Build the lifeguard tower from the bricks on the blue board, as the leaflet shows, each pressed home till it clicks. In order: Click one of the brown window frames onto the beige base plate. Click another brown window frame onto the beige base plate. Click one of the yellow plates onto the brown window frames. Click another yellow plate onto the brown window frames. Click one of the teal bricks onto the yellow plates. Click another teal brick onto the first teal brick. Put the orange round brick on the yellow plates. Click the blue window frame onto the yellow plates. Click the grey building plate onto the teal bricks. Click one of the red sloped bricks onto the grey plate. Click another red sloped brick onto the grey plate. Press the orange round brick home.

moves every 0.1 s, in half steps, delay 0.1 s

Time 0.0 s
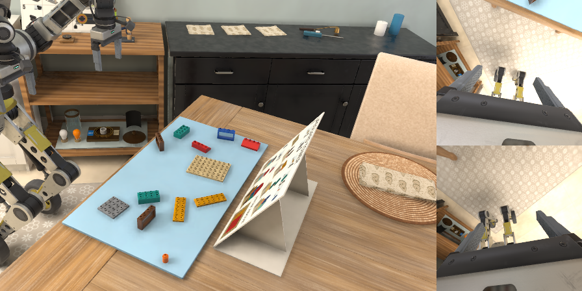C535 R365652507500600500465500406110e305609468 L419644568500600500465500406110e389602632

hold
R500496500 L500496500
R500482500e500482500 L500484500e500482500
R500466500e500464500 L500466500e500464500
R500454500e500456500 L500452500e500456500
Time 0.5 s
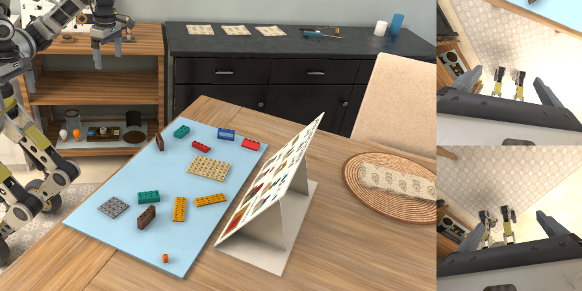C535 R365649507500600500465500406110e305608469 L419641567500600500465500406110e388601631

R500448500e501456502 L500446500e498456496
R500452500e501456502 L500454500e499458498
R500458500e500458500 L500458500e500458500
R500460500e500458500 L500460500e500458500
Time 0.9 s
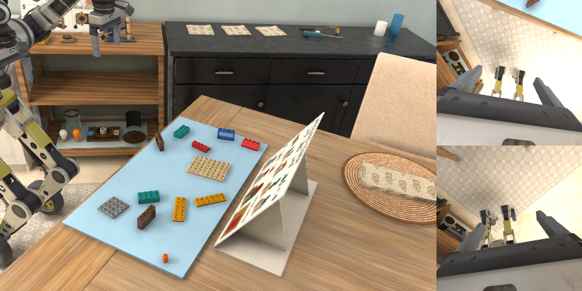C535 R365638507500600500465500406110e305598469 L419630567500600500465500406110e388591631

R500458500e500458500 L500458500e500458500
R500462500e500460500 L500462500e501460502
R500472500e501462497 L500472500e504462503
R500488500
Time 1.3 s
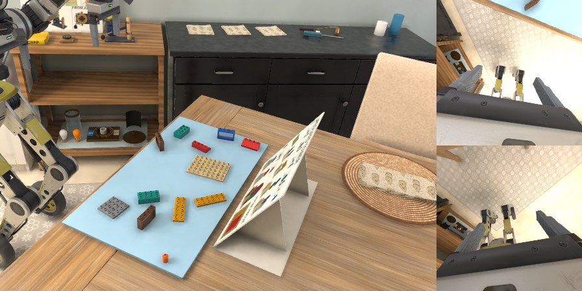C535 R365630507500600500465500406110e305589469 L419622567500600500465500406110e388582631

hold
hold
hold
hold
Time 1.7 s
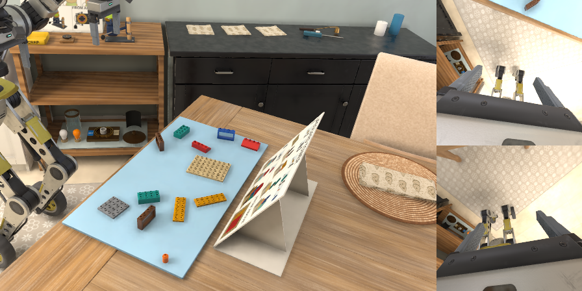C535 R365629507500600500465500406110e305587468 L419621567500600500465500406110e389579632

L500498500
B505500500
B513500500
B523500500
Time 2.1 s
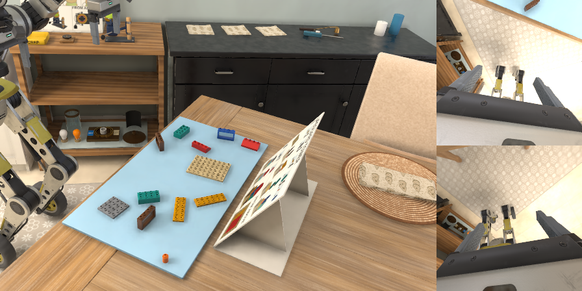C535 R366629506500600500465500406110e306587468 L420621567500600500465500406110e389579631

B533500500
B542500499
B549500499
B555500500
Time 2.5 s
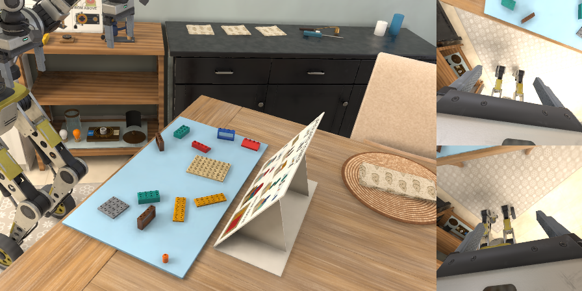C535 R381629501500600500465500406110e318587464 L434621562500600500465500406110e402579627

B560500500
B564500499
B567500499
B569500500
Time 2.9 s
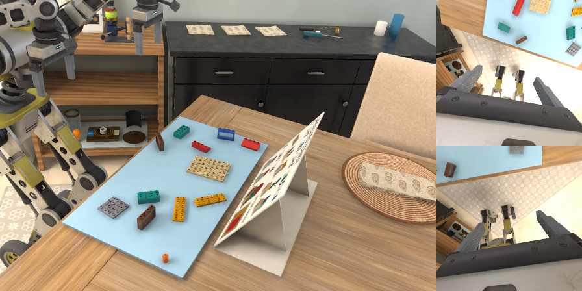C535 R405629491500600500465500406110e342587455 L460621552500600500465500406110e426579618

B569500500
B568500499
B565500499
B561500499
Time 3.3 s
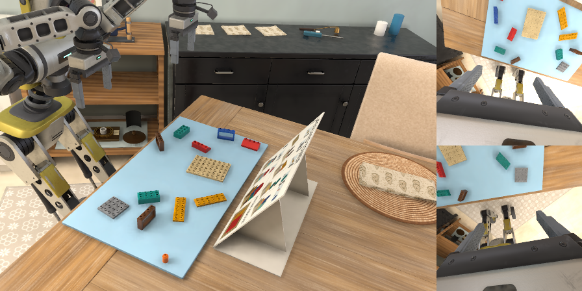C535 R434629481500600500465500406110e370587444 L488621541500600500465500406110e454579607

B556500500
B549500500
B542500500
B534500499
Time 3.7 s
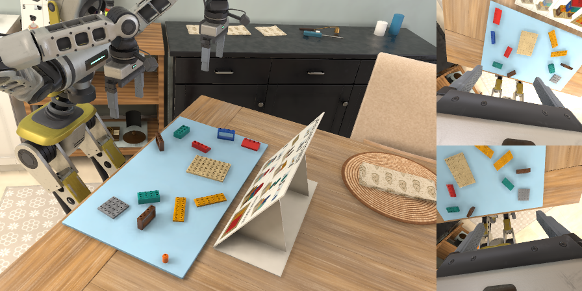C535 R456629472500600500465500406110e393587436 L510621533500600500465500406110e477579598

B525500500
B515500500
hold
hold
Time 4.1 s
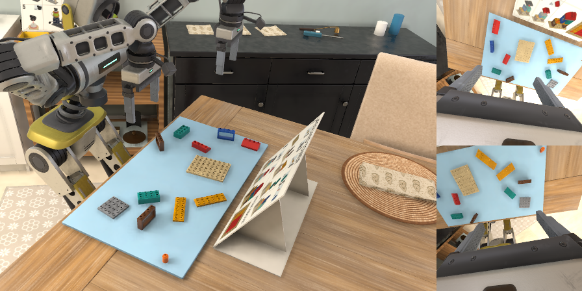C535 R464629469500600500465500406110e404587432 L519621530500600500465500406110e488579594

hold
hold
hold
hold
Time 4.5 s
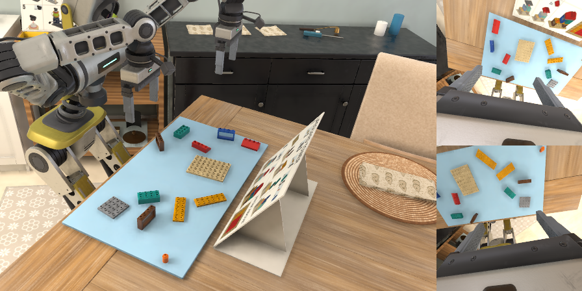C535 R464629469500600500465500406110e404587432 L518621530500600500465500406110e488579594

hold
E500508
E500530
E500556
E500571
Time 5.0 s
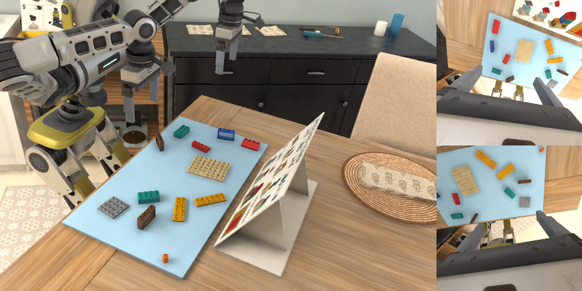C535 R464629469500600500465500406110e404587432 L518621530500600500465500406110e488579594

E500562
hold
hold
hold
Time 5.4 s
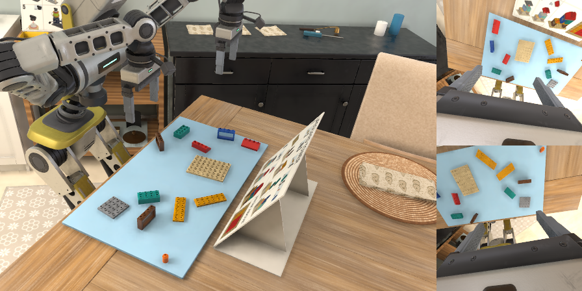C535 R464629469500600500465500406110e404587432 L518621530500600500465500406110e488579594

hold
hold
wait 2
R501516493500500500469 L506516513
R503536483500502500500 L513532527500502500500
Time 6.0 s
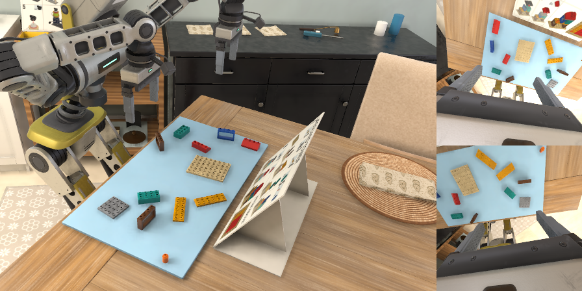C535 R464629469500600500465500406110e404587432 L518621530500600500465500406110e488579594

R506558475500504500500 L522550540500504500500
R507570468500504500500 L529562550500506500500
R507580463500504500500e492534479 L532572560500506500500
R508586461500506500500e493534481 L533578564500506500500
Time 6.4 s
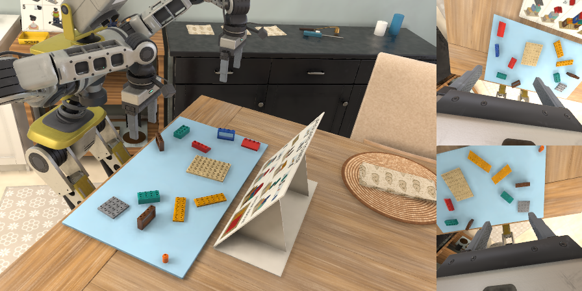C535 R465642463500600500462500407079e403593428 L523633540500600500462500408110e491584603

R508588461500506500500e495538480 L534580566500506500500
R508590461500506500500 L534580566500506500500
R508588461e498552479 L534580566500506500500e506536548
R507588459499504498500 L534578566500506500500
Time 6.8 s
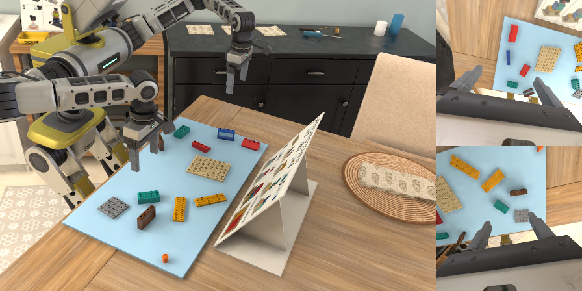C535 R467664454500600500458500409079e402604422 L532653556500600500457500410110e494594617

R507588459499506498500 L534578566500506500500e509554547
R508586461500506500500e503548488 L534578566500506500500
R507576468500504500500 L530572557500506500500
R505564473499504498500 L524560544
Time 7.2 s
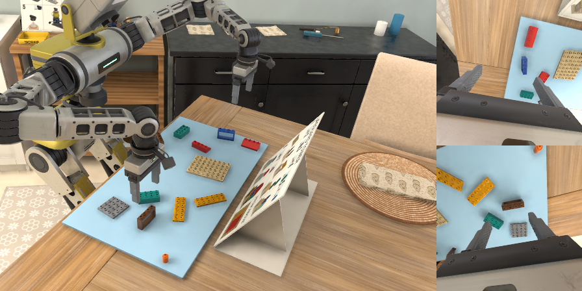C535 R468681446499600500455500411079e402611420 L538668568500600500453499412110e496602625

R504546485 L515548531502502499500e503530516
R501532493 L509536518e504532513
R501516497e504512498 L505520506
hold
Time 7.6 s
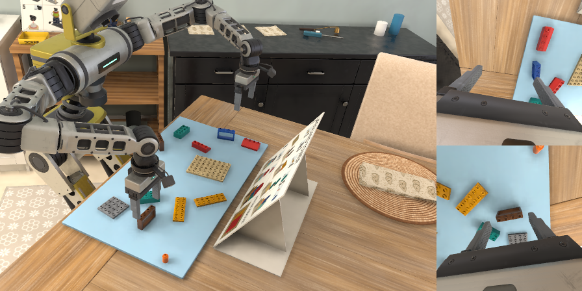C535 R469690443500600500454500411079e403616419 L541677574500600500452500412110e496609629

L500500500
hold
hold
hold
R498512501501502502500
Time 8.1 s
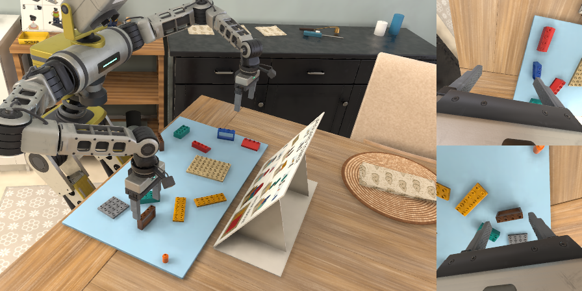C535 R469690443500600500454500411079e403617419 L541677574500600500452500412110e496610629

R496526502501504502500
R498534501500504500500
R500534500
R500536500
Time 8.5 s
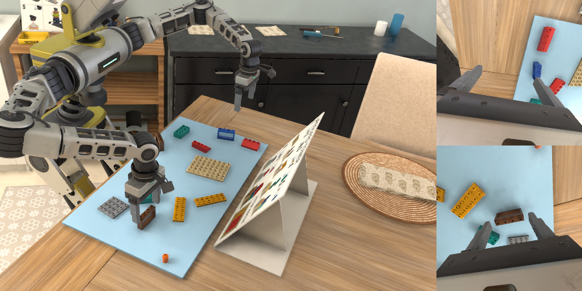C535 R468696443500600500452500412079e405619419 L541677574500600500452500412110e496610629

R500534500e506520499
R500522500e502518499
R500510500e499512498
Re500502500
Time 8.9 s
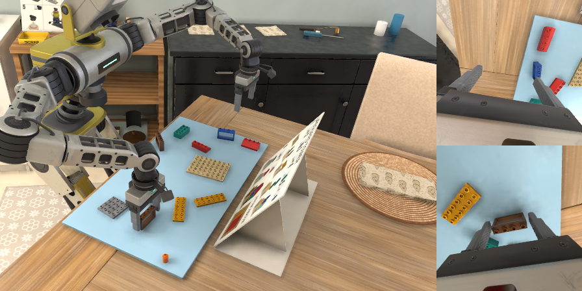C535 R469701443500600500452500412079e405622419 L541677574500600500452500412110e496611629

hold
hold
R500498500500500500460
R500500500500500500460
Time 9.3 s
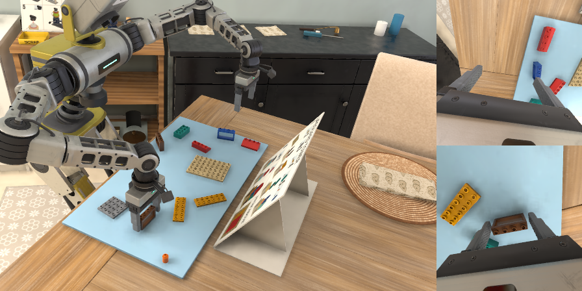C535 R469702443500600500452500412079e405622419 L541677574500600500452500412110e496611629

R500500500500500500460
R500500500500500500490
R500500500500500500490
R500500500500500500490
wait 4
R501480502
R503462507
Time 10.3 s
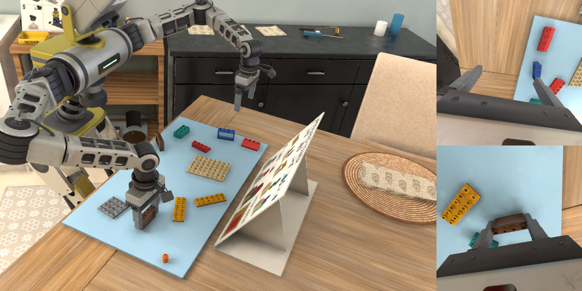C535 R469702443500600500452500412063e405622419 L541677574500600500452500412110e496611629

R514454529500498500500
R527458556500494500500
R538472577498494501500
R543486588500494500500
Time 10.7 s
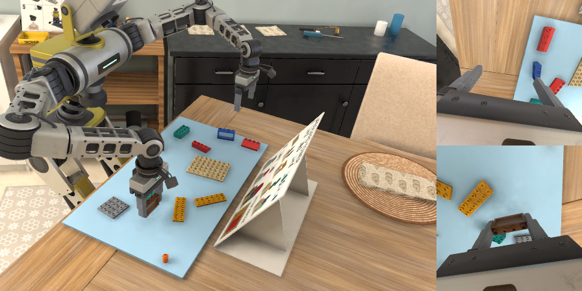C535 R472693450500600500454500411063e409619420 L541677574500600500452500412110e496611629

R545496594502492499500
R545500594502492499500e586486540
R546500595500492500500
R545504594500492500500
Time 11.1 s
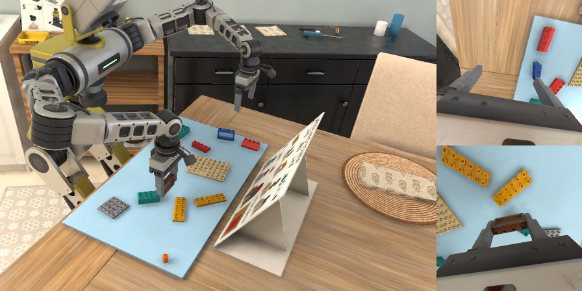C535 R481691469500600500459500409063e427616427 L541677574500600500452500412110e496610629

R545506594502492499500
R545504594502494499500
R546502595502494499500e569502569
R545504592500492500500e565504575
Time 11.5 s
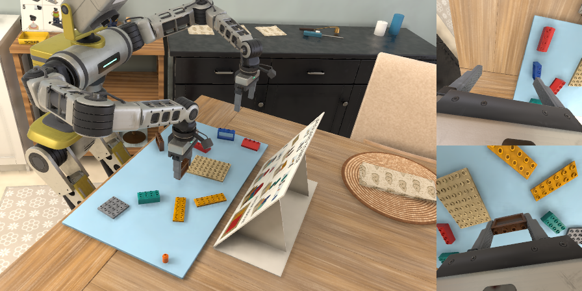C535 R491692490500600500463500407063e444616439 L541677574500600500452500412110e496610629

R538504579500492500500e553508568
R531508563e537508553
R520514541501496497500
R511520523
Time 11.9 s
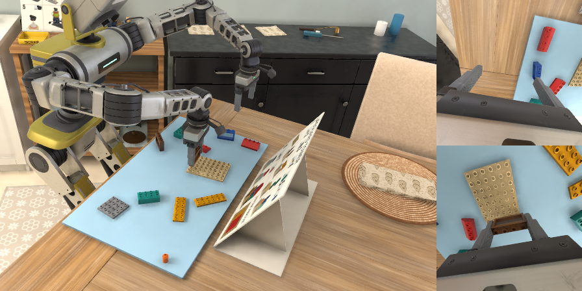C535 R500693507499600500468500405063e456617454 L541677574500600500452500412110e496610629

R507518510
R504512503
hold
hold
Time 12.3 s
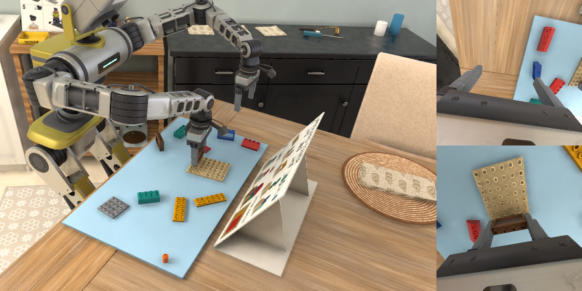C535 R501697510500600500469500405063e458620457 L541677574500600500452500412110e496610629

hold
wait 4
R500504500
R500508500
R502510499
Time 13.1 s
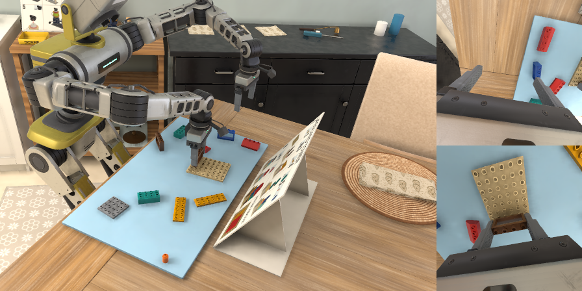C535 R501698510500600500469500405063e458620457 L541677574500600500452500412110e496610629

R502508499
hold
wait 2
R500502500
R500504500
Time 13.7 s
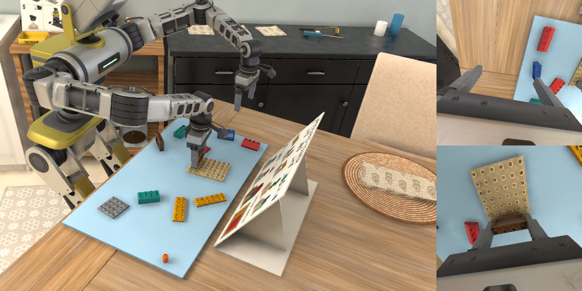C535 R502699510500600500469500405063e459621457 L541677574500600500452500412110e496610629

R500508500
R500510500
R500514500
R500518500
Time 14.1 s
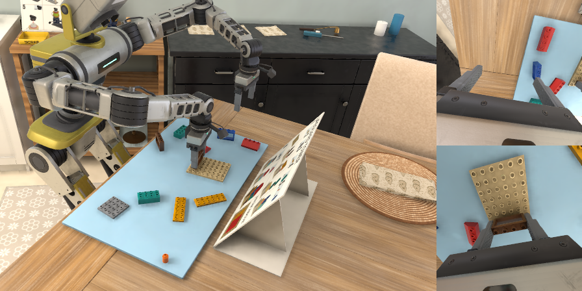C535 R502699510501600500469501405063e459621457 L541677574500600500452500412110e496610629

R500516500
R500514500
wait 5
R500508500
R500502500500500500510
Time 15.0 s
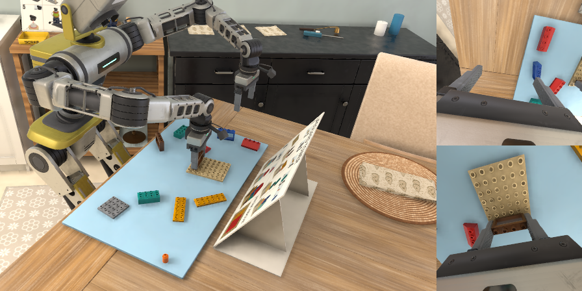C535 R502700510500600500469500405063e459622457 L541677574500600500452500412110e496610629

R500500500
hold
hold
R500496500
R500480500
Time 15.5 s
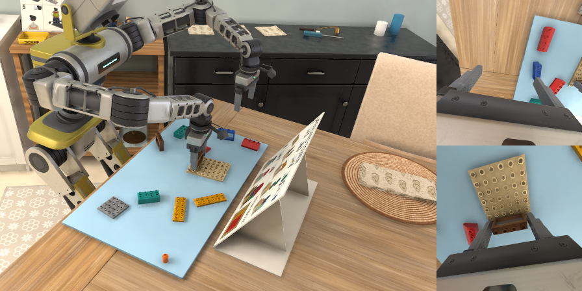C535 R502700510500600500469500405073e459621457 L541677574500600500452500412110e496610629

R498460501
R493440503500496500500
R485434510501492502500
R465454524500480500500
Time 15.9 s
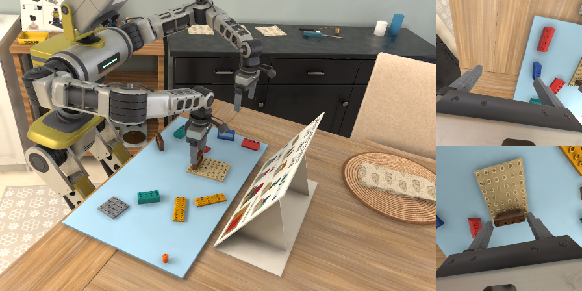C535 R501692511500600500470500405073e458617456 L541677574500600500452500412110e496610629

R445484538500470500506
R437498544498466501500
R438502546499466503500
R438502546501466502500e507488519
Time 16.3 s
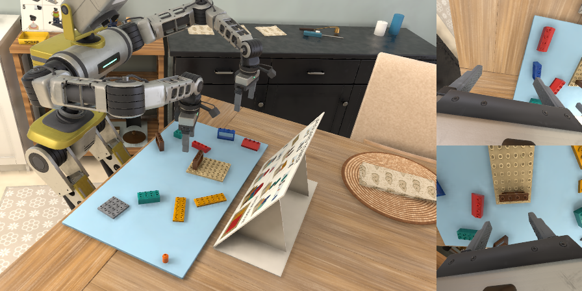C535 R491686518500600500489500401079e457614457 L541677574500600500452500412110e496610629

R438502546502464499500e507488519
R437500544500464500500
R439502543500466500500
R445504538501472502500
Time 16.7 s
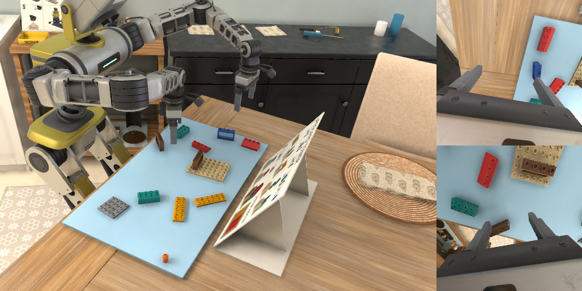C535 R477686528500600500516500401079e459612461 L541677574500600500452500412110e496610629

R455506531501476502500
R470514521500484500500
R482518513500490500500
R492514506
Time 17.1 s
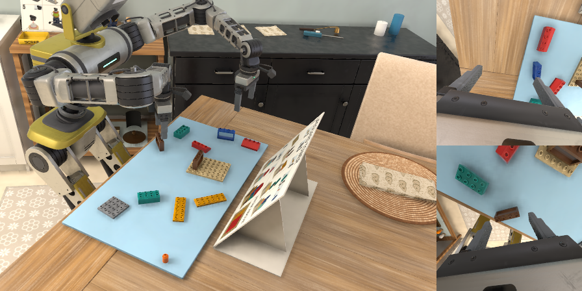C535 R468688534500600500533500406079e461612466 L541677574500600500452500412110e496610629

hold
hold
hold
hold
R503512501500498500500
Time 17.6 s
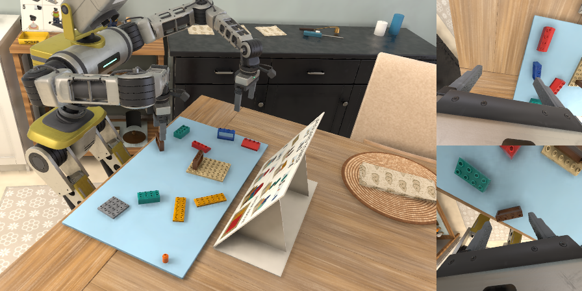C535 R466690535500600500535500406079e462613467 L541677574500600500452500412110e496610629

R503526501
R500534500
R500534500
R500536500
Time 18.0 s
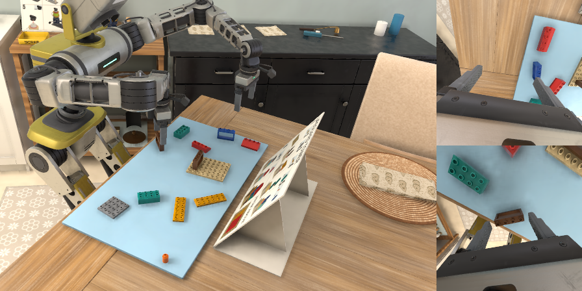C535 R467695535500600500536500407079e462616467 L541677574500600500452500412110e496610629

R500534500
R500522500
R500510500
hold
